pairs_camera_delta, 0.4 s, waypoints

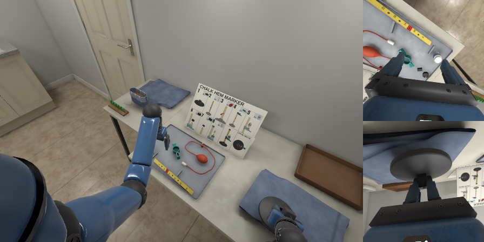R 387 356 680, 37 9 93, -84 -40 37, 20. L -121 118 876, 0 69 72, -95 -22 21, 94. Base. Camera 1671, 0 -69 -72

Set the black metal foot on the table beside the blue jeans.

R: position x=-56 y=-29 z=+3 rotation rx=+1.9 ry=-9.5 rz=-12.2 grip=-20 | L: position x=-1 y=+0 z=-1 rotation rx=+0.1 ry=+0.1 rz=-0.1 | base forward=+0 left=+0 turn_left=+0.0
